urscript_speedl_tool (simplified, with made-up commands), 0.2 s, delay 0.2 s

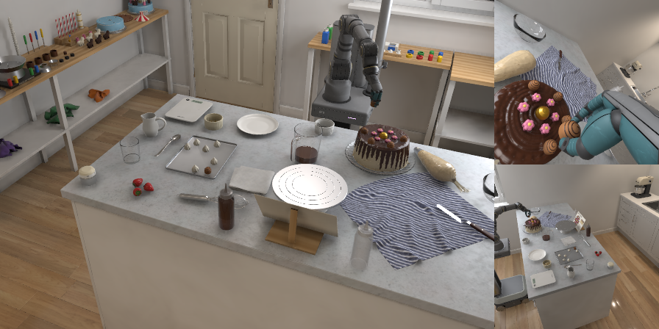R 538 914 1786, 0 100 0, 16 0 -99, 13, tips 13 20 104, 14 55 105, 5 37 55. Base. Camera 1162, 1 57 82, 100 -1 0

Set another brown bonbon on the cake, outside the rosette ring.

speedl(in_tool([0.147, 0.034, 0.052, 0.00, 0.00, -0.22]), a=5)
rq_move(255)
set_thumb([0.000, 0.000, 0.000])
set_index([0.000, 0.000, 0.000])
set_middle([0.000, 0.000, 0.000])
set_base([0.000, 0.000, 0.00])
